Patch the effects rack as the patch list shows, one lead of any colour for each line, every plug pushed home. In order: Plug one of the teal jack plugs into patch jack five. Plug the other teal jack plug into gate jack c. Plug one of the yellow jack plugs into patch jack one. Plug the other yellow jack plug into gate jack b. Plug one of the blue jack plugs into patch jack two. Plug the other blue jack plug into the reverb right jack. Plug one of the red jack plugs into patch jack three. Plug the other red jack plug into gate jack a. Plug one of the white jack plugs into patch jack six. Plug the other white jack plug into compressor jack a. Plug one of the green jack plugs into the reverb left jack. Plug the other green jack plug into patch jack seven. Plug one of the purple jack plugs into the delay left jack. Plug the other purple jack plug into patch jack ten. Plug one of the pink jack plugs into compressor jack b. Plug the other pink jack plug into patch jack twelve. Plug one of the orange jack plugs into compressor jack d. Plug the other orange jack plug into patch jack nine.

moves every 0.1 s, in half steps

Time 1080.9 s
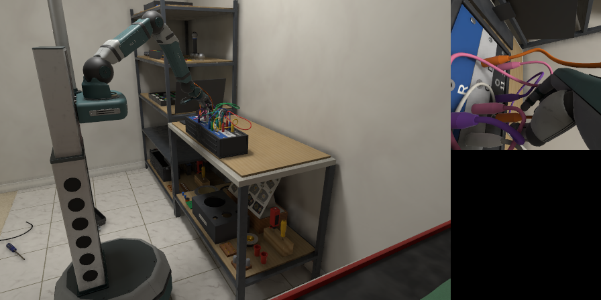C521 R484597672556583503516486598013t516527624i515567625m507543573e422480606

Rt501523494i503480494m500500497
Rt503531488i505471488
Rt502522491i503480491
R500492500t501513495i502488496m500500497
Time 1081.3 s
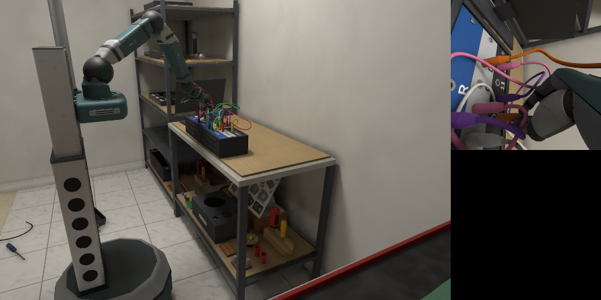C521 R484597672555583503516486598000t516539622i516556623m507543570e422480606

R494470499t501505499i501495499m500500497
R484448499500498500500t500498501i500503501m500500497
R468438497500496500500t498487503i498511503m500500503
R462448496500494500500t499488503i498510503
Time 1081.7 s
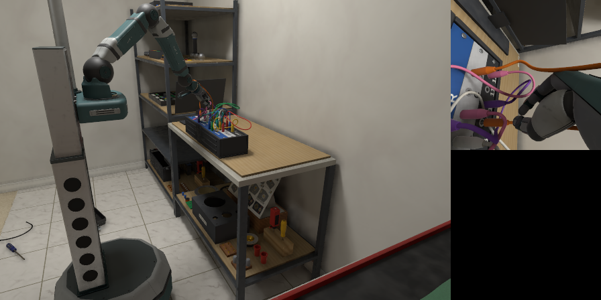C521 R480588672555583504514486598000t516538622i516558623m507543568e418473603

R476470497
R492490498t500496501m499500502
Rm499500502
Rm500500502
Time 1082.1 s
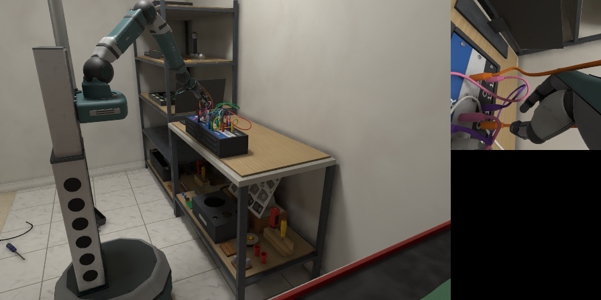C521 R477584672556583505513486598009t515530624i515564625m506543572e415470602

Rm500500502
R506500491497504505500t500505500i501495500m500500502
R518500473490512518500
R530502464486518528500t500505500i501494500
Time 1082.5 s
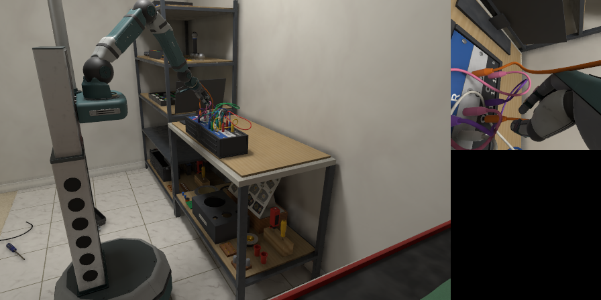C521 R479585668549587498519491598004t515533624i516560626m506543574e416469600

R537508469485520530500t500505500i500494500
R540514484486520528500t500504500i500495500
R542518495488518526500t500505500i501494500
R533516501492514519500t500505500i501494500
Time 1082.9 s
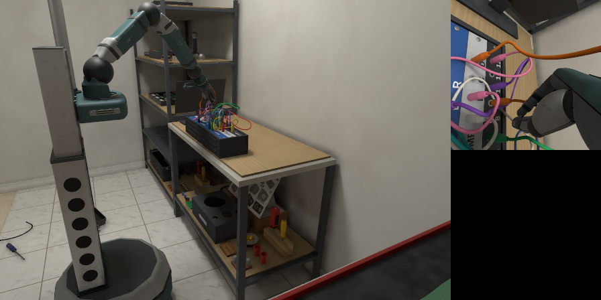C521 R486588665530594484532505595000t515538625i516554626m506543574e420472600

R518508500496506509500t500505500i501494499
Rt500505500i501494498
R500498500500500500500t500506500
R500500500t500507499
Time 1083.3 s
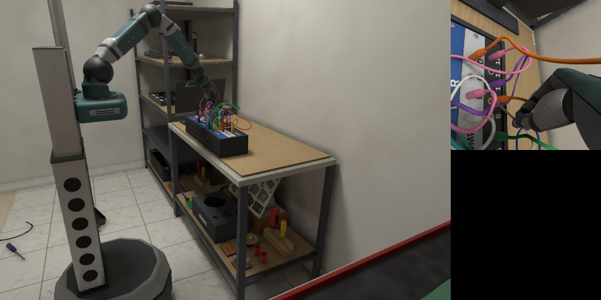C521 R487588665528595483533507594000t515539626i517550625m506543574e422474601

Rt500507498i500496498
Rt501510496i501492497m500500498
Rt501513495i502488496m500500497
Rt501515495i502487495m500500497
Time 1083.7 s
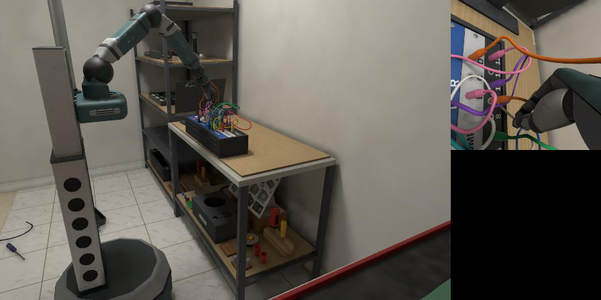C521 R487589665528595483533507594000t515539625i517548625m506543572e422474601

Rm500500497
Rm500500497
Rt502515495m500500497
Rm500500497
Rm500500497
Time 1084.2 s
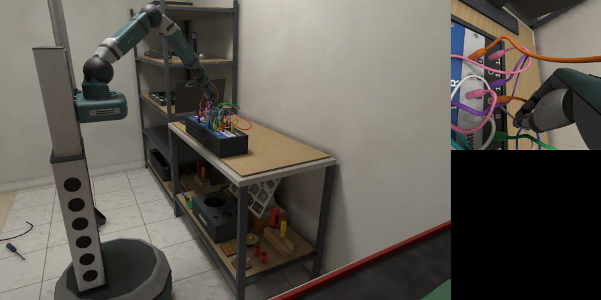C521 R487589665528594483533507594000t514540625i517549625m506543568e422474601

Rm500500497
Rm500500497
Rm500500497
Rm500501498
hold
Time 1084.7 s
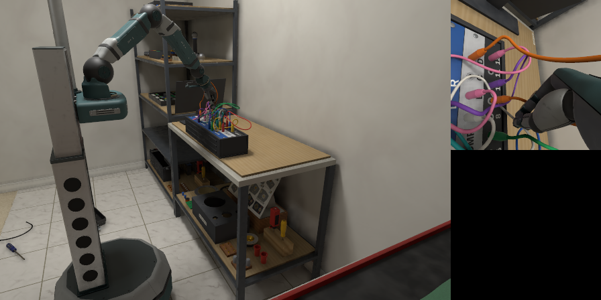C521 R487589665528594483533507594000t514540625i517549625m506544563e422474601

Rm500501499
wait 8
R506520501498506508500
R512542503499514514500
R515558505496516518500
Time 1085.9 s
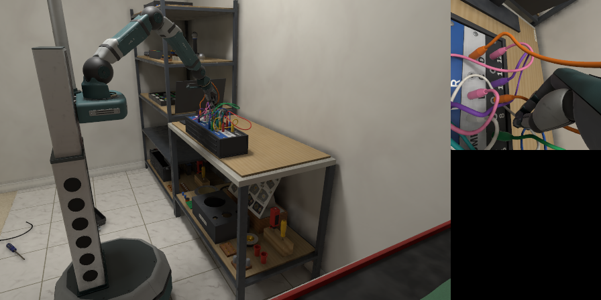C521 R488592665523596481537509592000t514540625i517549625m506545563e424477602

R515558507497514516500
R511554506498510510500
R509548504
R515536505498500502500
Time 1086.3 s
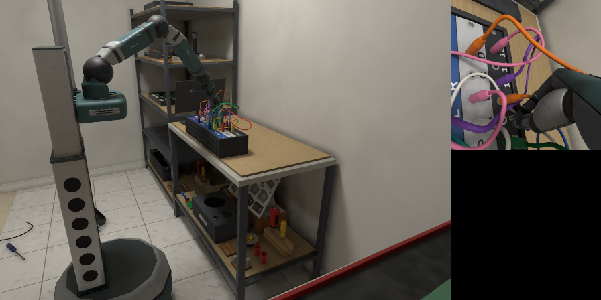C521 R490601667514597479543513589000t514539626i517548624m506545563e428486606

R521522505
R527514506498500502500
R531510509
R528502510
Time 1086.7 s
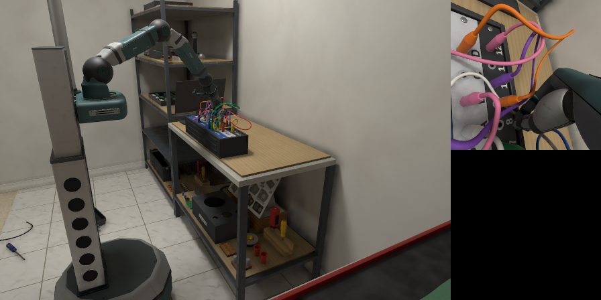C521 R493603669514597479543513589000t514537626i518546624m506545563e430490607

R523488507
R516488501
hold
R504500499500500500500
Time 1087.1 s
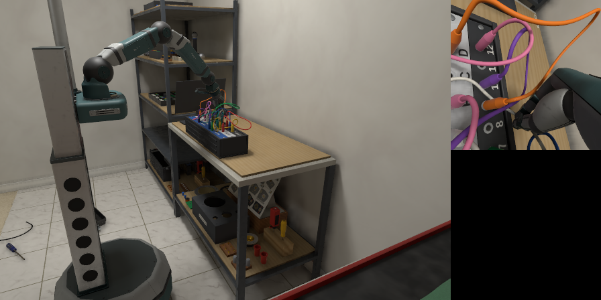C521 R497602671514597478543514589000t514538626i518547624m506545563e431491607

hold
hold
hold
R502500498
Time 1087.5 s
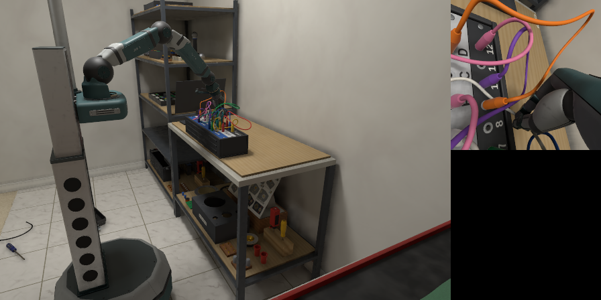C521 R497602671514597478543514589000t514538626i517547624m506545563e431491607

hold
hold
R500500500
hold
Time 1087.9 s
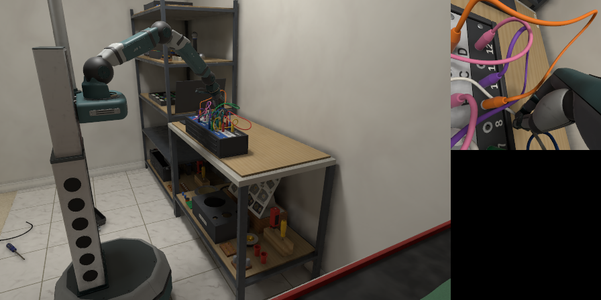C521 R497602671514597478543514589000t514538626i517547624m506545563e431491607

hold
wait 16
R502492500
R504482501
R504476501
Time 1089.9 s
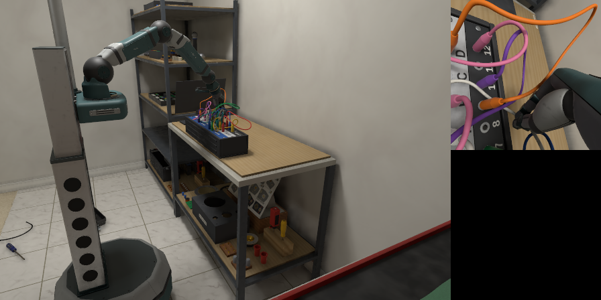C521 R497599671514597478543514589000t514538626i517547624m506545563e430490607

R502474500
R497476497
R491478494
R484482490
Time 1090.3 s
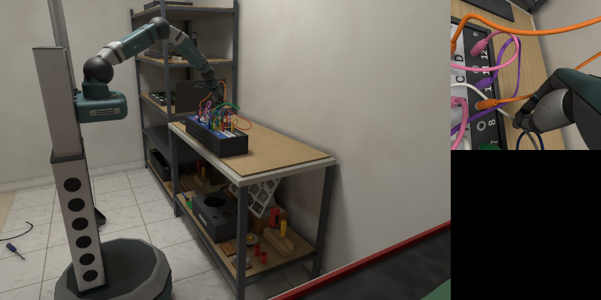C521 R496595670514597478543514589000t514538626i517547624m506545563e429487605

R480484489
R473484484500498500500
R467482481500496498500
R458474476503488488500
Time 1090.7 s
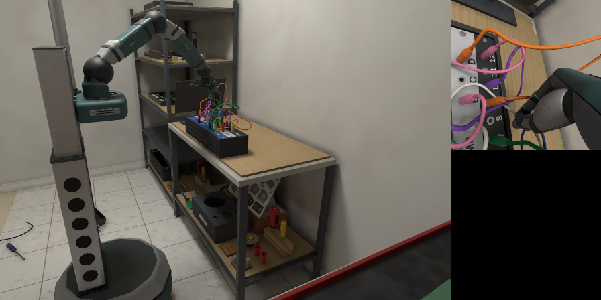C521 R490591667516596479542513590000t514538626i517547624m506545563e426480603

R454470478507480479500t501505499i499503501m500500502
R465478484504484482500t501504499i500504501m500499506
R485492493502492492500t501503499i500504501m500499508
R500500500t501504498i501500500m500499507
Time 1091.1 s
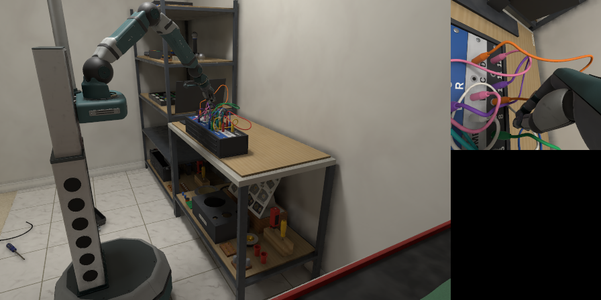C521 R485587664527595483534507594000t514539626i517550625m506544568e421472600

Rt501503499i500502500m500500505
Rm500500503
Ri500501500
Ri500502500m500500501
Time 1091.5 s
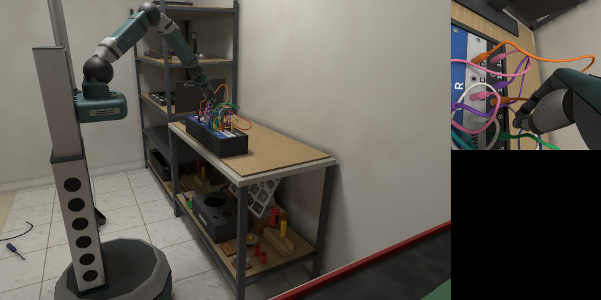C521 R485587664527595483534507594000t514538625i518550625m506543573e421472600

Rm500500501
hold
hold
hold
hold
Rt500503499
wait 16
R485494501502492490500
R473490500506482481500t500501499i499505501
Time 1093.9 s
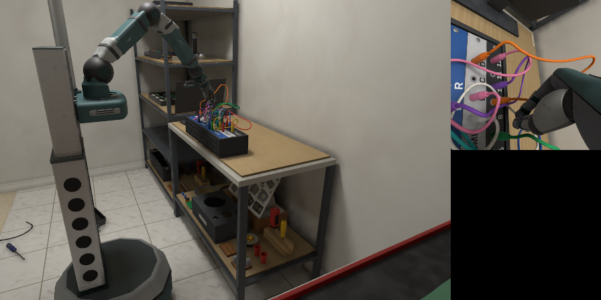C521 R484587665529594484532505594000t514538625i518550625m506543574e420472600

R467486503508478475500t501495499i499511501
R469488510508478473500t501490499i498515501
R477494522506478475500i498514500
R483500529503480476500i499508499
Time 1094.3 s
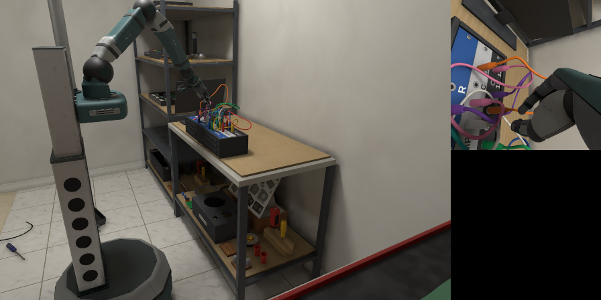C521 R479584667548588495518496598007t515531624i516562626m506543574e416469599

R496512528502484480500
R507522522503490484500i499501500
R517528514502496490500
R521530507
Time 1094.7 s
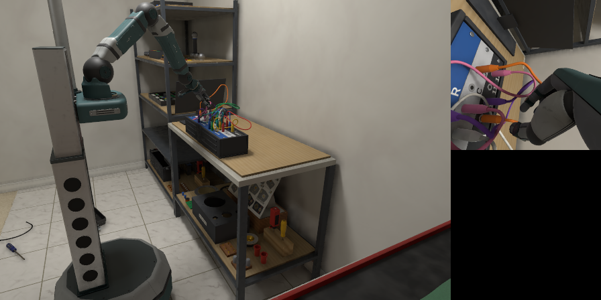C521 R480588672558582501509493599011t515528624i515566626m506543574e418473603

R520530500500502500500
R518528500t500501500
R512516501500502500500
hold
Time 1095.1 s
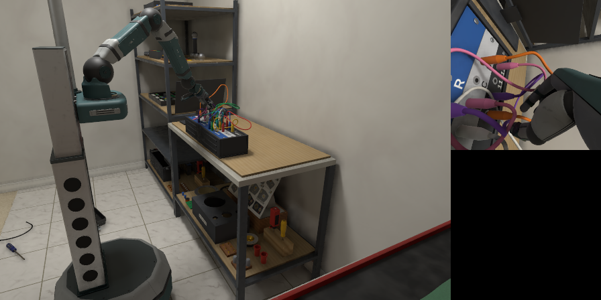C521 R484593672558582500510493599011t515529624i515566626m506543574e421478605

hold
hold
hold
hold
Rt500504500i501494500
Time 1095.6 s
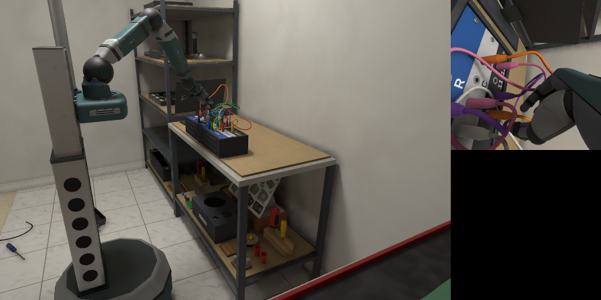C521 R484593672558582500510493599011t515529624i515566626m506543574e421478605

hold
Rt500504500
Rt500504500i500494499
Ri500495500
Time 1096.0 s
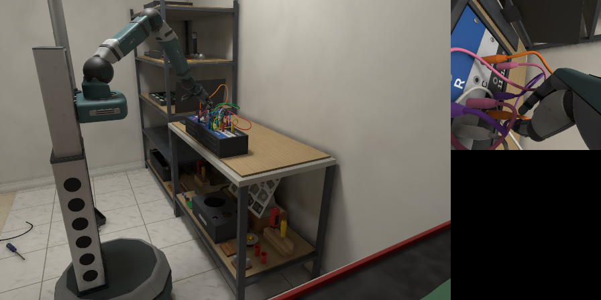C521 R484593672558582500510493599002t515534624i516558626m506543574e421478605

Rt500503500i500495500
Rt500504500i501495500
Rt500504500i501494499
Rt500504500i501494499
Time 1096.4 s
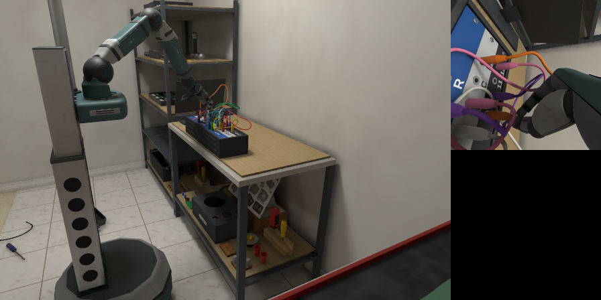C521 R484593672558582500510493599000t516537624i516555626m506543574e421478605

Rt500504500i501493498
Rt499505500i500498499
Rt499506500
Rt501508498i502489497
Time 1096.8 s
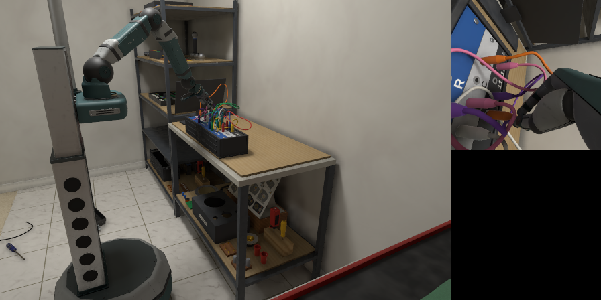C521 R484593672558582500510493599000t515540625i516557627m506543574e421477605

Rt503520491i505474490m500500497
Rt504532483i507462481
Rt505537480i509460477m500500497
Rm500500497
Rm500500497
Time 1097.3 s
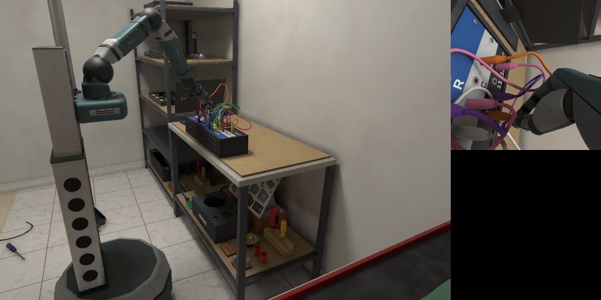C521 R484593672558582500510493599000t515539625i516553626m506544570e421477605

Rm500500497
Rm500500497
Rm500500497
R502508498m500500497
R502514498m500500497
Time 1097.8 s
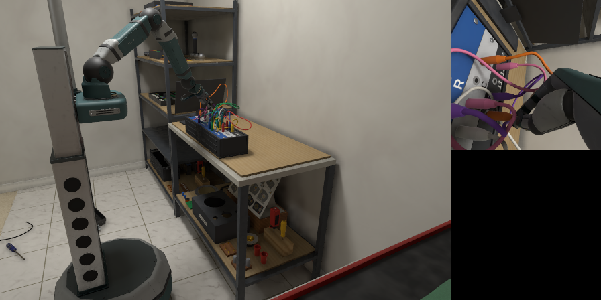C521 R484593672558582500510493599000t515539625i516553626m506544565e421478605

R503520497
R505524497m500501498
R505528495
R505532495m500501499
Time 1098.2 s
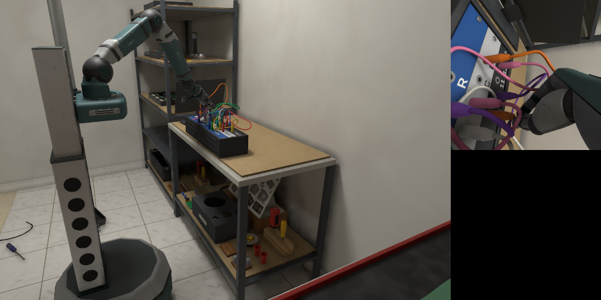C521 R484595672558581500510492599000t515539625i516553626m506545563e422479606

R505530495
hold
hold
hold
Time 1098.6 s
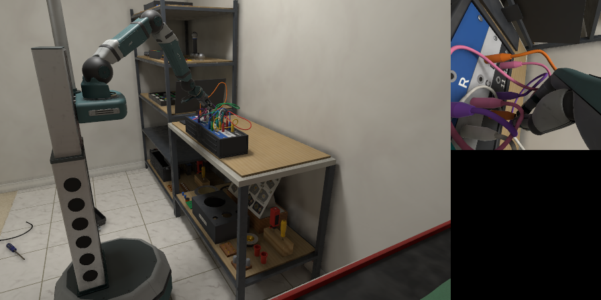C521 R484595672559581501510492599000t515539625i516553626m506545563e422480606

hold
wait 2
R502514498t506544473i510455470
R500506500t506545472i510455469
R500506498t504534482i507466480m500500503
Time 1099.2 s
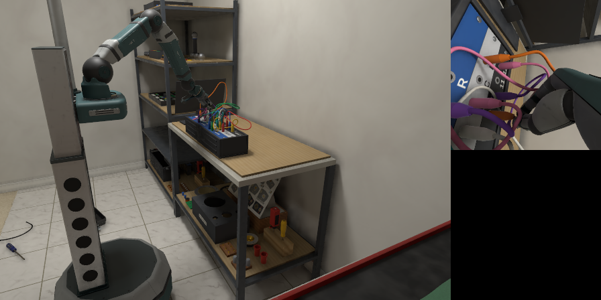C521 R484595672559581500510492599000t515539625i516554626m506545563e421479606

Rt501510494i502490494m500499506
R502510498t500492499i499509499m500497509
Rt500489500i499511499m500498506
Rt500487501i499511499m500499504
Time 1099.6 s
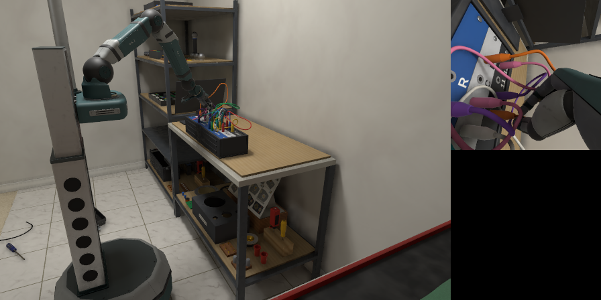C521 R484595672558582500510493599000t515538623i516557625m506543570e422479606

Rt500492501i499507500m500500502
Rt500498500
Rt500501500m500501502
hold
Ri500500501
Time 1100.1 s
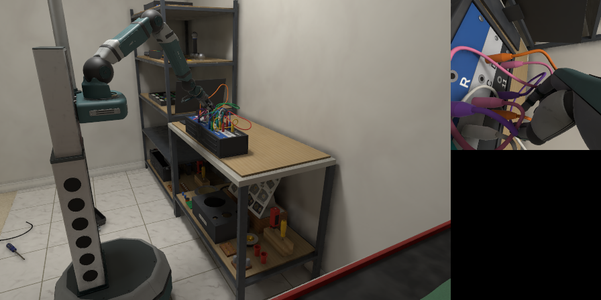C521 R484596672558582500510493599011t515528624i515566625m506543573e422479606

hold
Ri500499500
Ri500498500
R498492500
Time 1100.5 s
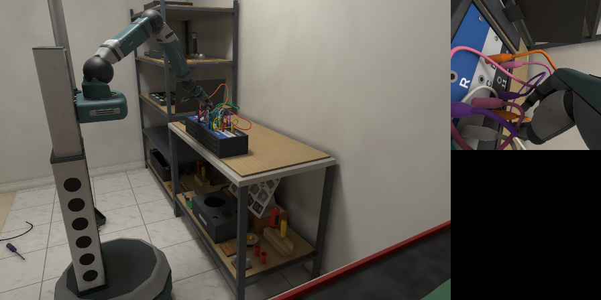C521 R484596672558582500510493599011t515529624i515565626m506543574e422479606

R490472500500498500500
R478452499i500499500
R464438498500496500500
R462444498500494500500
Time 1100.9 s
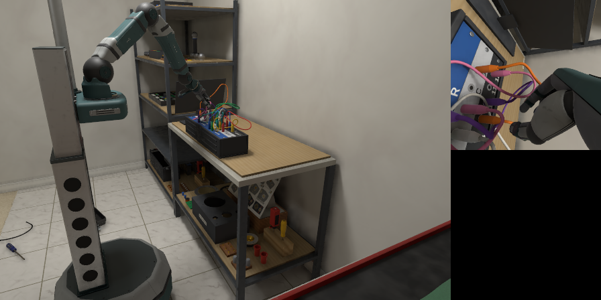C521 R479585672558582502508493599010t515529624i515564626m506543574e417472603

R478468499
R494490501
hold
R500500500
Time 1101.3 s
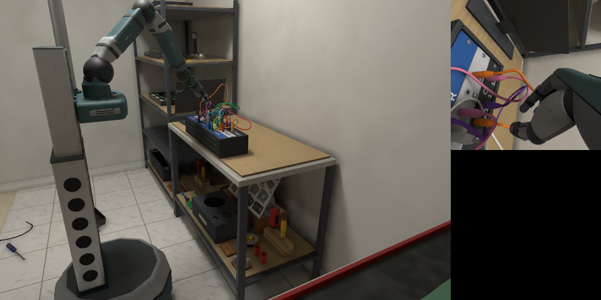C521 R477583672558582502507493600010t515529624i515564626m506543574e414469601

R493492496
R477470491500498500500
R463450482500496500500
R455438474
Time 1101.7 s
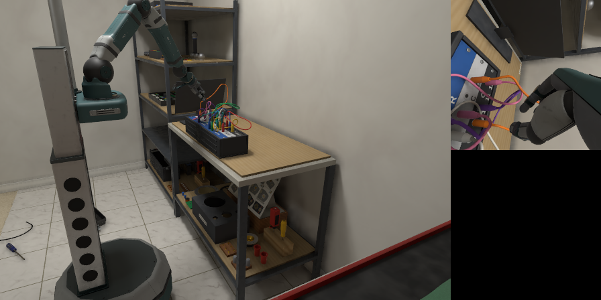C521 R472576669558581503505493600010t515529624i515564626m506543574e411464598

R454434467500498502500
R454436459500498502500
R454438449
R454438441
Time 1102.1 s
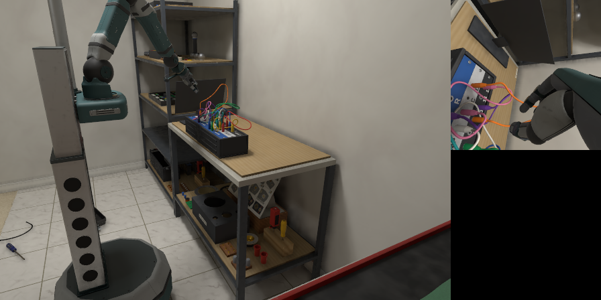C521 R462563660558582504504493600010t515529624i515564626m506543574e401454586

R457442435
R465450427498504500500
R474460423500506500500
R479468420500508502500
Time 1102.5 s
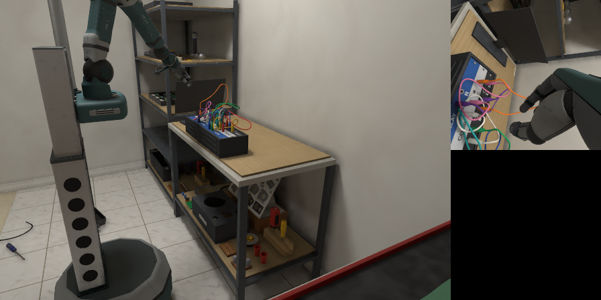C521 R455553646558581502507492599010t515529624i515564626m506543574e389446571

R486478431498508502500
R494488460
R501498486500502500500
hold
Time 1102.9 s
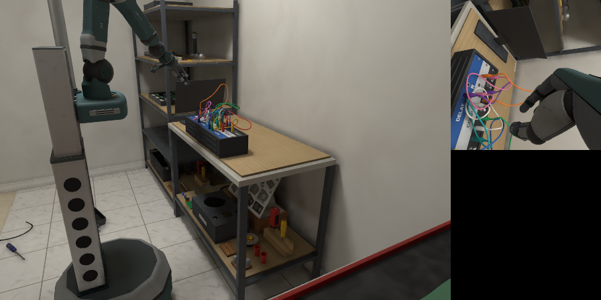C521 R453551639558582500509493599010t515529624i515564626m506543574e384444563

hold
R504498472495506505500t500492500i500508500
R506498444490510510500
R508498426487514512500
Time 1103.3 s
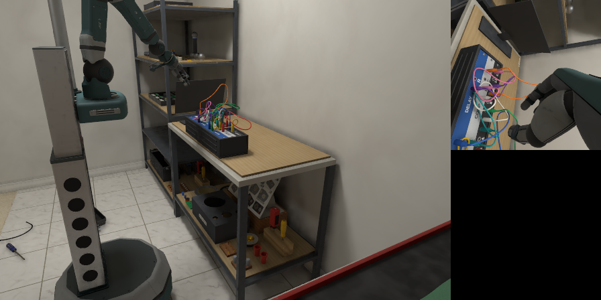C521 R454551633555583496513496599018t515524624i515570626m506543574e382444560

R510500418487516513500
R514504415487520513500
R519510414487522513500
R523514413489522514500
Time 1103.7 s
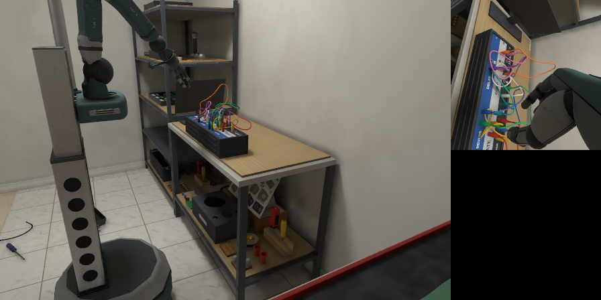C521 R456552616546587482526507596022t515521624i515572626m506543574e377443555

R525516415489522514500
R526516420491522512500
R524516426491522512500
R517510450
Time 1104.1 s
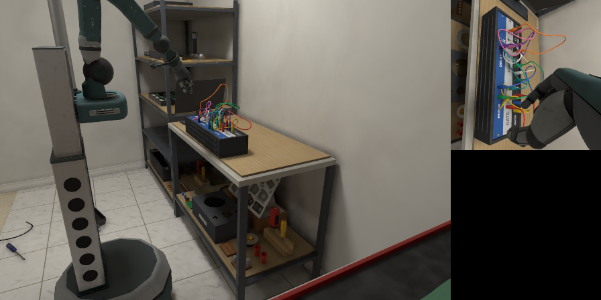C521 R459555600534589470539516591022t515521624i515572626m506543574e378443555

R509504477497506503500
hold
hold
R502500498
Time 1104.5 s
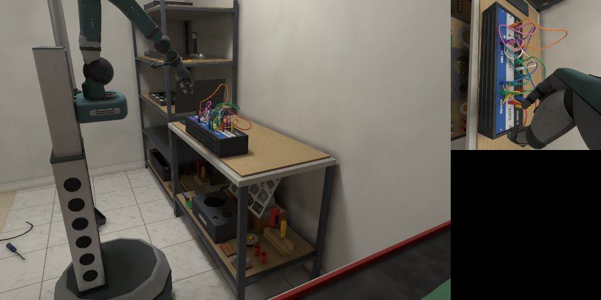C521 R460556598531589468541518589022t515521624i515572626m506543574e378443555

hold
hold
R502500500
hold
hold
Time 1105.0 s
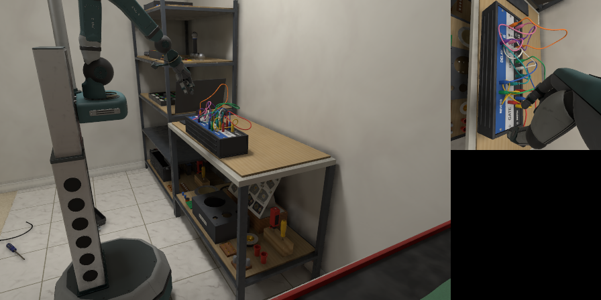C521 R461556598531589468541518589022t515521624i515572626m506543574e378443555

hold
hold
hold
hold
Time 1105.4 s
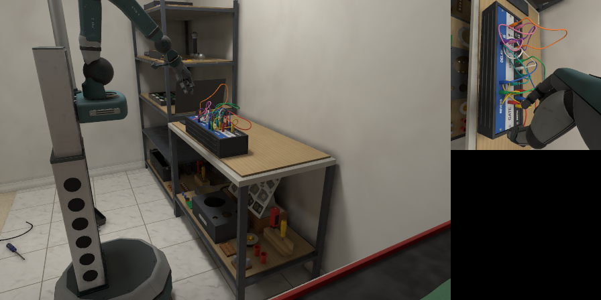C521 R461556598531589468541518589022t515521624i515572626m506543574e378443555

hold
hold
